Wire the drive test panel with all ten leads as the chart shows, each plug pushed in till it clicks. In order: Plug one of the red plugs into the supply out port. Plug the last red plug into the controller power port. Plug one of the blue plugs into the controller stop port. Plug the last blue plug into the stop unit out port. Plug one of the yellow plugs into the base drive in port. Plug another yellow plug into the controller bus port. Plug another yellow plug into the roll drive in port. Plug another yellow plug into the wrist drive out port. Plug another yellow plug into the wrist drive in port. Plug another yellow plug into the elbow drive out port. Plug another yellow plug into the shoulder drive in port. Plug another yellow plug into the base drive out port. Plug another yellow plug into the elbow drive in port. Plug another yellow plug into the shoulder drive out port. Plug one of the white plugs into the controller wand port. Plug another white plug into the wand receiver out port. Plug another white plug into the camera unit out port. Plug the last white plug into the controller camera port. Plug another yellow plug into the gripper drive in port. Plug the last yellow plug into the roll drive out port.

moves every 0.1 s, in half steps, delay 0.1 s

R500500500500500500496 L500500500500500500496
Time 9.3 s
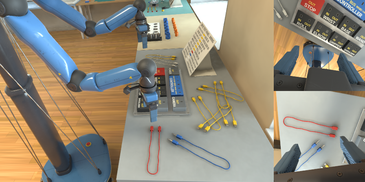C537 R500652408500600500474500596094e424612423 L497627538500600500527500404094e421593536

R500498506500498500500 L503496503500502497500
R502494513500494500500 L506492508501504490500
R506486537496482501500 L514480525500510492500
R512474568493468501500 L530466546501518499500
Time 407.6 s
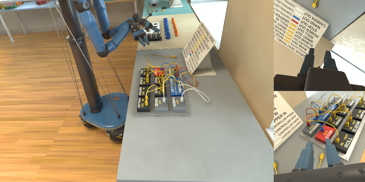C537 R505654600551550430419499441030e419657593 L535655666582550472506540591026e415658690

hold
hold
hold
hold
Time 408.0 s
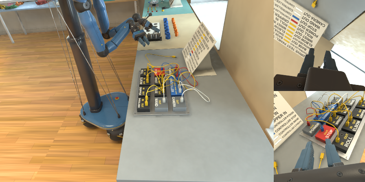C537 R505654599551550430419500441030e418657595 L535655666582550472506540591026e415658691

hold
R500506503
R501520501
R504548501500502500500
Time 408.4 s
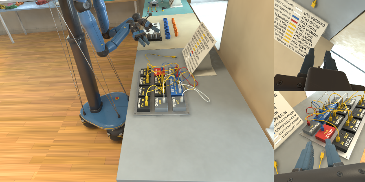C537 R505655600551550430419500441030e418657595 L535655667582550472506540591026e415658691

R506576503
R507600507500502500500
R507612510500504500500
R507606510
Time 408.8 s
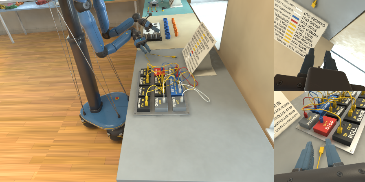C537 R507674601549549428418499443030e417657593 L535655666582550472506540591026e415658691

R507588507503502500500
R504556504
R501526501
R500510500
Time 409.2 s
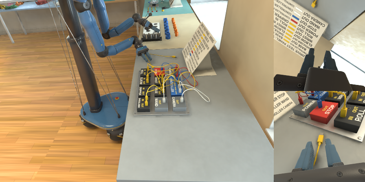C537 R508690602548550428417500444030e418657594 L535655666582550472506540591026e415658691

hold
hold
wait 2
R503502494
R508504486
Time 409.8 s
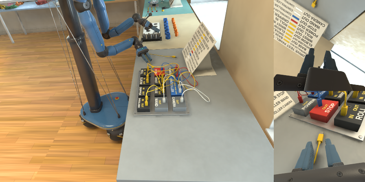C537 R508691602548550428417500444030e418657594 L535655666582550472506540591026e415658691

R521510470
R529518456
R528524457500498500500
R521526467
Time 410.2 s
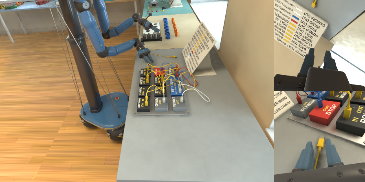C537 R512694596548550428417500444030e418657593 L535655666582550472506540591026e415658691

R513522481
R507516493
R503508497
hold
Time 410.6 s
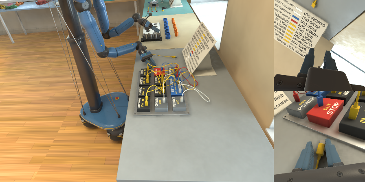C537 R516699591549550429417500444030e419657592 L535655666582550472506540591026e415658691

hold
R499500501500500500470
hold
hold
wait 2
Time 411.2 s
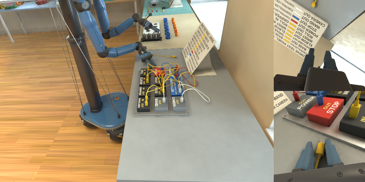C537 R515699591549550429417500444018e419657592 L535655666582550472506540591026e415658691

hold
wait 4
R500500497
hold
hold
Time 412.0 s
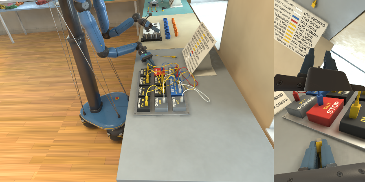C537 R516699591549550429417500444015e419657592 L535655666582550472506540591026e415658691

hold
R500480500 L501502493
R500460500 L505504483503502500500
R494436503506500500500 L509510459510508498500
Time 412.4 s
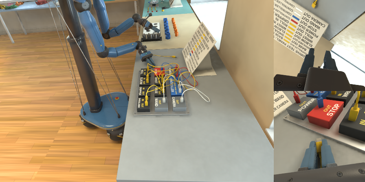C537 R516696591549550429417500443015e419657592 L535655665582550472506540591026e415658691

R486424509511500500500 L518518433516512498500
R469444520525498500500 L523526411520516500500
R452474529541496501500 L527530395523518500500
R438490537552496501500 L528532388524520498500
